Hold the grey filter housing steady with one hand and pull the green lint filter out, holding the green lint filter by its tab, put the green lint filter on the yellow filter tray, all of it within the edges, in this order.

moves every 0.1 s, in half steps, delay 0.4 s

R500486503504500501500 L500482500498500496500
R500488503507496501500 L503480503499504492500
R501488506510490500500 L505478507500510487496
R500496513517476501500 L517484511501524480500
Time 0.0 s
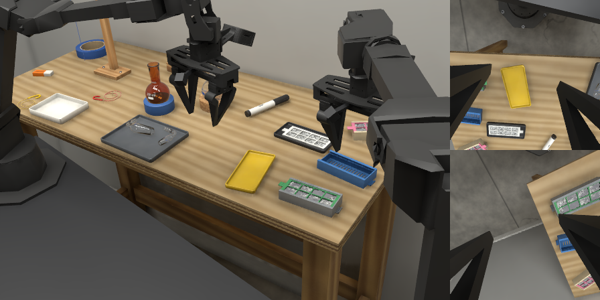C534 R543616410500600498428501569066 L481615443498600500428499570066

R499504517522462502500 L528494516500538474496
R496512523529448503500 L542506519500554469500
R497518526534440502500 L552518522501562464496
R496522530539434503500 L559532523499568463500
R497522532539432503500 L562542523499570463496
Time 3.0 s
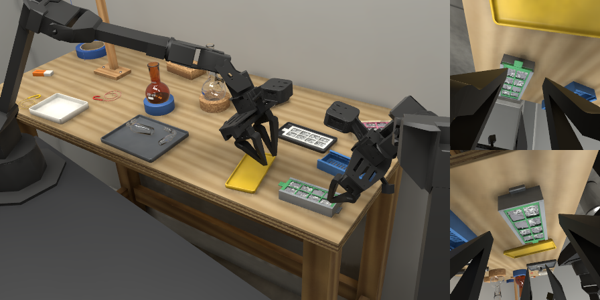C534 R539650432449580532447500415066 L512649450539589475551501586036

R493512505 L518500491501502498497
hold
hold
hold
R496494502502500501460
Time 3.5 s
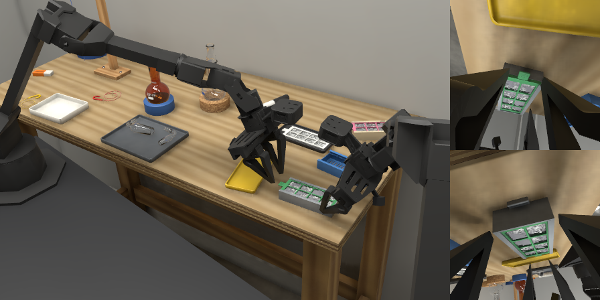C534 R537657434448579532447499415066 L515655447537590477552500586033

R496494502502500501460
R496494502502500501460
R497494503502500501490
R497494503502500501490
R497494503502500501490
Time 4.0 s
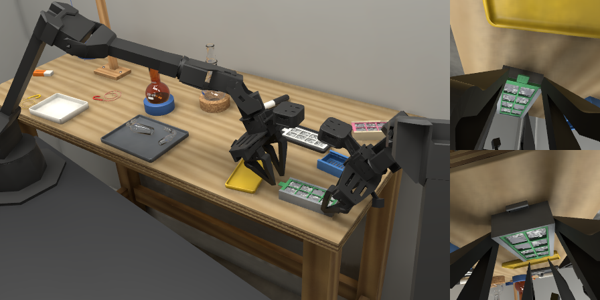C534 R537657434448579532447499415049 L515656447537590478552500586033

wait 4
L512484492499498494500
L516488490501498496500
L519492487500496497500
L521492487
L517490488500498497500
L514486493501500496467
hold
hold
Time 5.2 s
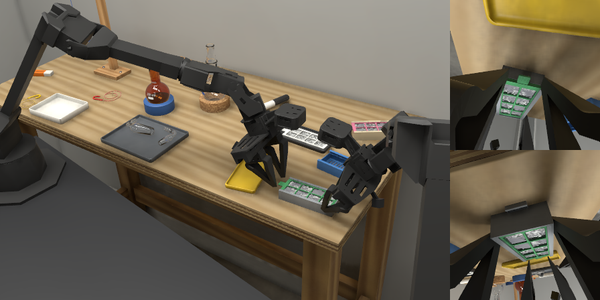C534 R537657434448579532447499415049 L516657446537591479550500586033

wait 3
R502496501 L503466500498500493500
R504498501 L496454505498500490500
R507500501 L483452514
R510500500 L470452524
L460456532
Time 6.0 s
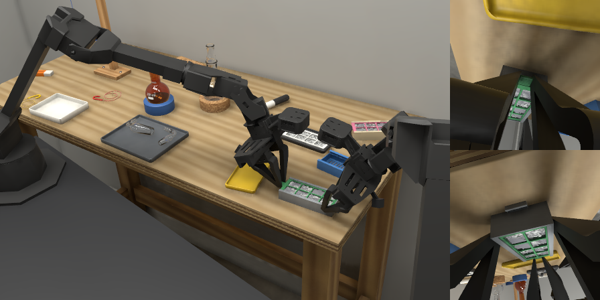C534 R537657434447579532447499415049 L516658446536591479550500587011

L457458537
R518498500 L453462541
R518496500 L451464543
R517494501 L449466546
R517492501501504498500 L449468546501498493500
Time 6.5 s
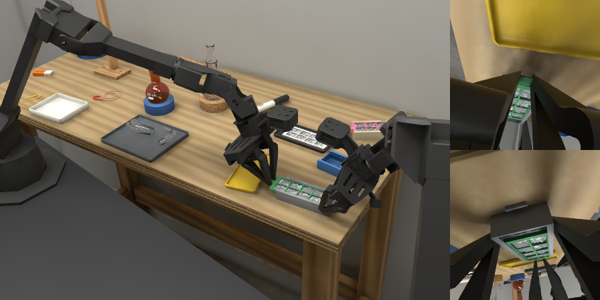C534 R535657434446578532448499415049 L510658448537591479551500586011

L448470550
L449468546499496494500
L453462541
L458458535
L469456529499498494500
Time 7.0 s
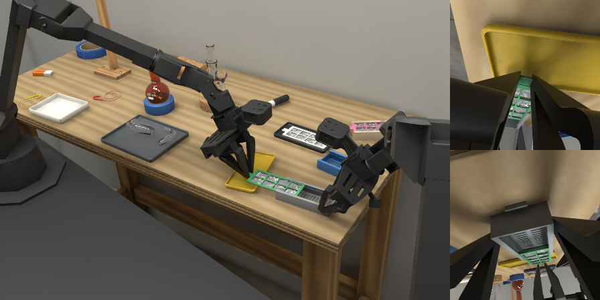C534 R535657434446578532448499415049 L498658456537591479551499586011

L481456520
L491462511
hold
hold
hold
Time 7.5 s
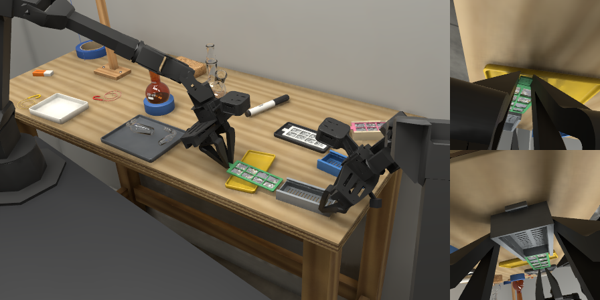C534 R535657434446578532448499415049 L489656462536591479550500586012

R514492501501504498517 L510462498499494492500
L516454493499486489500
L523442485499472489500
R506486502 L529432475499460486500
R505468507506500499500 L531432469497448485500
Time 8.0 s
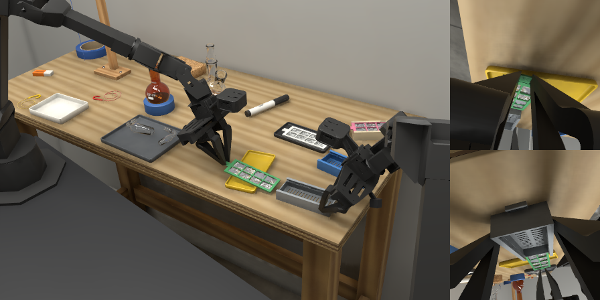C534 R536657434447578532448499415065 L489655463536591479550500586011

R508444509508500496500 L531438469498442483500
R512420507510500498500 L527458473500438487500
R519394505 L522474477502436491500
R536382494 L521478478502436491500
R555380481 L518482478504436493500
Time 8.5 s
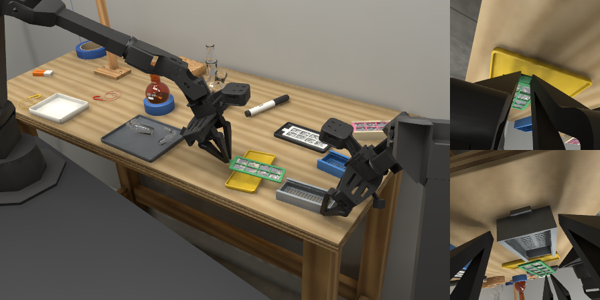C534 R537657434447579531447498415066 L491651459542590490520502598011

R564386473 L521482478504436493500
R565394471508502496500 L521478478504436493500
R550412477 L521478478502436491500
R533426486 L518478478501434493500
R518444494 L516478477501434493500
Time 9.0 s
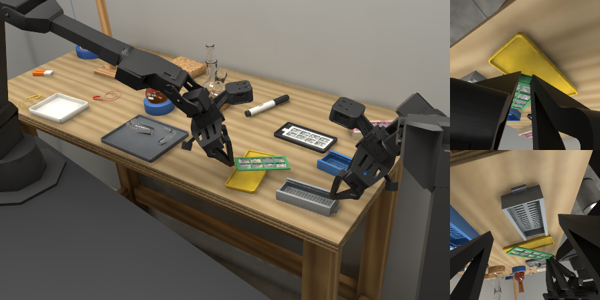C534 R545641429447578532447499415066 L493649454544589513466503594011

L516478477501432493500
L518478476501432493500
L516480477501434493500
L515484479501442493500
L512492482501452493500
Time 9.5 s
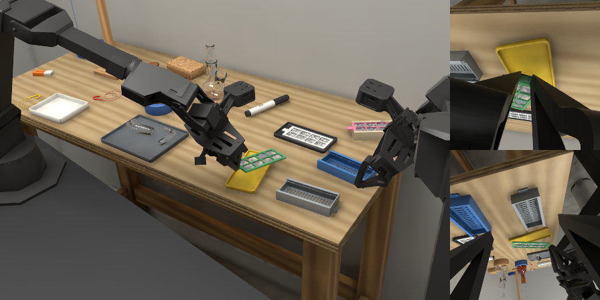C534 R550635426447579532447499415066 L495648451536588531429504571011

L509504489502468494500
L505512494504484495500
L504508498
hold
hold
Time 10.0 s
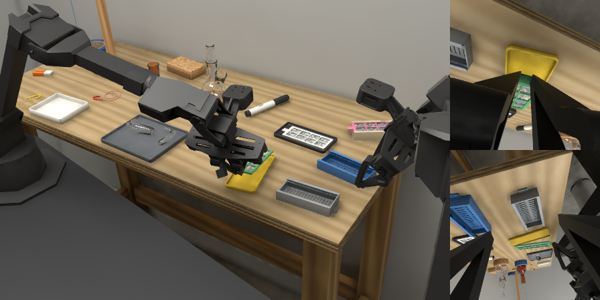C534 R550635426447579532447499415066 L496649447523587543408506538011

hold
L505498504502502494500
L505508509504502493500
L506518515505502491500
L505522519508502491500
L506520518509502492500
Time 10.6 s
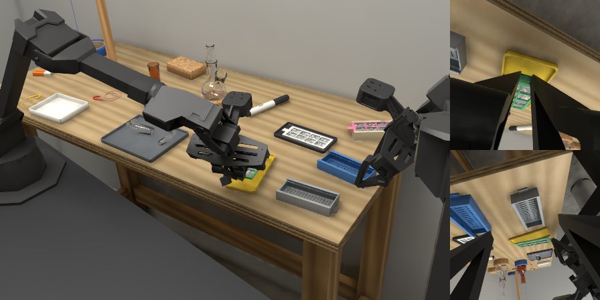C534 R550635426447579532447499415066 L496652447523586545407506535011

L506516515508500494500
hold
hold
hold
L504494501
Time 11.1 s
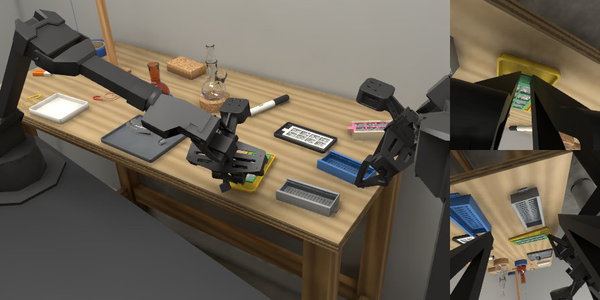C534 R550635426447579532447499415066 L497657450526583549407508536011

L504494501500502497512
hold
hold
hold
hold
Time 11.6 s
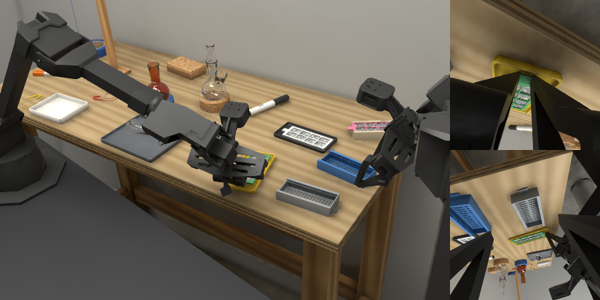C534 R550635426448579532447499415066 L497658451527582550407508536020

hold
L504484501500500497500
L508458499498500493500
R503466505508500496500 L511424496498498490510
L509392489496498489500
L505364481495500488533
L497352466
L489356454495502491508
L487374456
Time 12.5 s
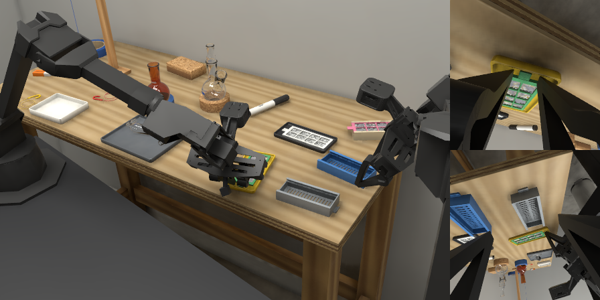C534 R550635426448579532447499415066 L497655451526582550407507536033

L491398464
L497424479
hold
hold
hold
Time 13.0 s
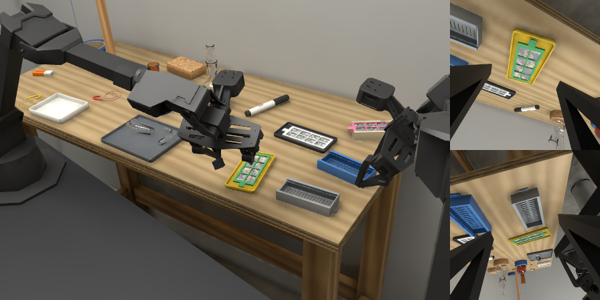C534 R550635426448579532447499415066 L494637444527583549407508537066

hold
hold
hold
hold
hold
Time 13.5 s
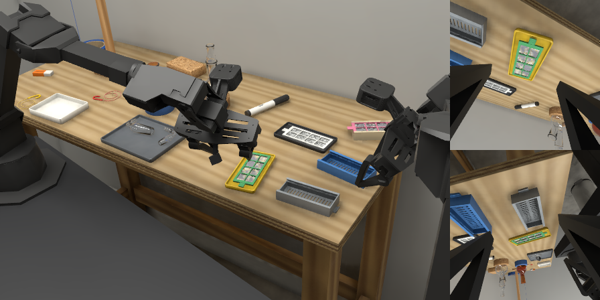C534 R550635426448579532447499415066 L494635444527583549407508537066

hold
hold
hold
hold
hold
